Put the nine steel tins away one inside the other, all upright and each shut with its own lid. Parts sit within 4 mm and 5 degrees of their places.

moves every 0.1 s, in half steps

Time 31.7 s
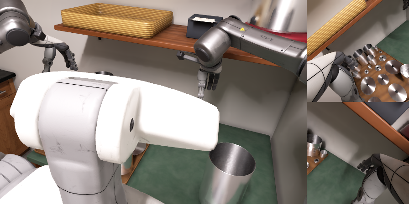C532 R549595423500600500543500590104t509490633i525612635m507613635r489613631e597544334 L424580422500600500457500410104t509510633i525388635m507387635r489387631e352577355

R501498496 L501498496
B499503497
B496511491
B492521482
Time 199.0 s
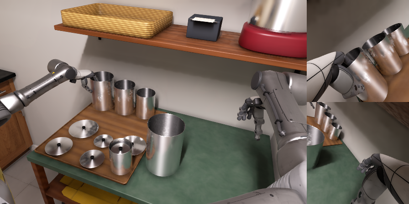C532 R588613399500600500494500600093t510497634i525606636m507605636r488606632e557567293 L424646515519596522436529429014t516465634i525435635m507435635r489435632e358618409

Li500505500r500505500
Lt500497501i500505500m500505500r500500499
Lt500497501i500501500m500505500r500499499
Lt501496500i500499500m500505500r500499500
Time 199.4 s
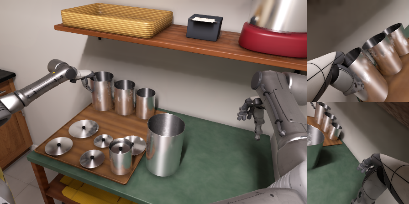C532 R588613399500600500494500600093t510497634i525606636m507605636r488606632e557567293 L424646515519596522436529429004t517461635i525439636m507441635r489436631e358618409

Lt501494500m500505500
Lt501495500m500500499
Lt500499500i500501500m500502499
Lt501488495i499508497m499506497r500502499
Lt503475488i498515494m499510495r500504498
Lt504467483i497519492m499512494r500505498
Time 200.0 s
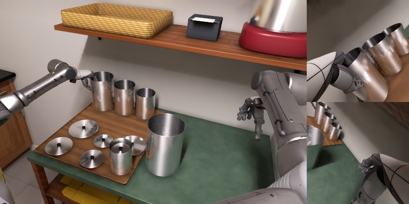C532 R588613399500600500494500600093t510497634i525606636m507605636r488606632e557567293 L424646515519596522436529429000t518456634i525440635m506442635r489436631e358618409

Lt504468483m499512494
L500486497t503469484
L501470496t503469484i496517492
L500456486t503469484
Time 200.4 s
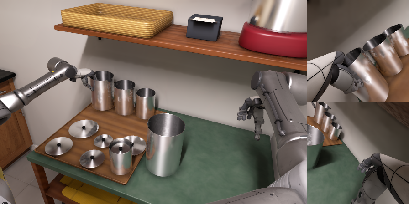C532 R588613399500600500494500600093t510497634i525606636m507605636r488606632e557567293 L424643515519596522436529428000t518456634i526441635m505443635r489437631e358617410

L499452467t503468483
L496452442t503468484
L498454418t503468483
L498458404t503468484
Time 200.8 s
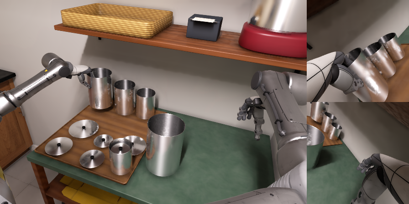C532 R588613399500600500494500600093t510497634i525606636m507605636r488606632e557567292 L423635502519596522437529428000t518456634i526441635m505443635r489437631e352619405

L502458402501502499500t503468483
L512454404t503468484
L523452407500504500500t503468484
L533448414500506500500t503468484
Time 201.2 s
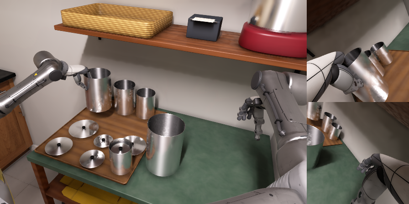C532 R588613399500600500494500600093t510497634i525606636m507605636r488606632e557567293 L426626483519596522435529429000t517456634i526441635m505443635r489437631e346622397

L542446420499510499500t503468484e508504500
L550444423500514497500t503468484
L556442425500516497500t503468484
L558442431500516500500t503468484
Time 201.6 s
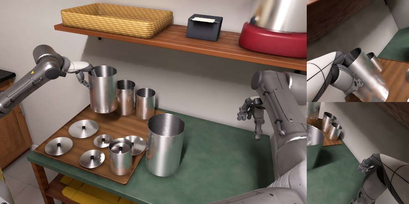C532 R588613399500600500494500600093t510497634i525606636m507605636r488606632e557567293 L436616468521596520429529435000t518456634i526441635m505443635r489437631e347622398

L561440434500514500500t503468484
L563440435501514499500t502468484
L565440435500516497500t502468484
L565440435500516497500t502468484
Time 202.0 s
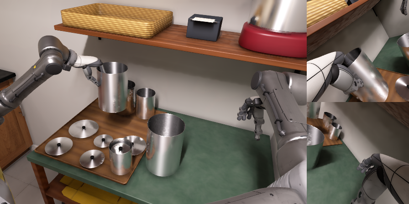C532 R588613399500600500494500600093t510497634i525606636m507605636r488606632e557567293 L449605455522596517423528443000t517456634i526441635m505443635r489437631e354619406

L564440437501516499500t502468484
L563440435501516499500t502468484e565484546
L563440435500514497500t502468484e570482546
L563442435500514497500t502468484e573478546
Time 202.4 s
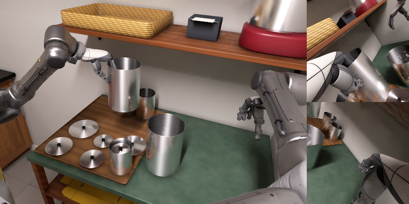C532 R588613399500600500494500600093t510497634i525606636m507605636r488606632e557567293 L463594442524596515418528451000t518456634i526441635m505443635r489437631e366615415

L563444435501516499500t502468484
L564446434501516499500t502468484
L566450430500514497500t502468484
L566460427500514497500t502468484
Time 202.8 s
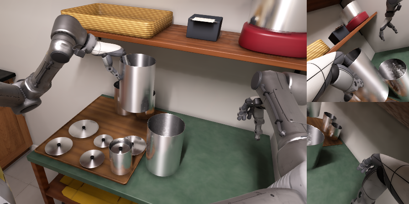C532 R588613399500600500494500600093t510497634i525606636m507605636r488606632e557567293 L476584429525596513413528459000t518456634i526441635m505443635r489437631e382609424

L564468423500514497500t502468484
L563478421500510497500t502468484e603504494
L563486418t501468484e615518477
L564496417t501468484m500512494e606514474
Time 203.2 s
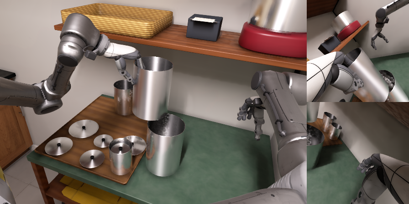C532 R588613399500600500494500600093t510497634i525606636m507605636r488606632e557567293 L490581413526596511411528464000t517456634i526441635m505443635r489437631e403608424

L563504416t501468484e588506475
L559512417t501468484e577508472
L556516417t501468483
L554522418t501468483
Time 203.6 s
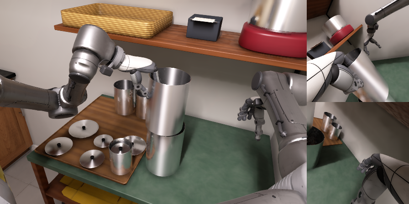C532 R588613399500600500494500600093t510497634i525606636m507605636r488606632e557567293 L503585396526596511411528464000t517456634i525441635m505443636r489437631e420609418

L556522417500502497500t501468483
L554524418t501468483
L554524418t501468484
L554524418t501468484
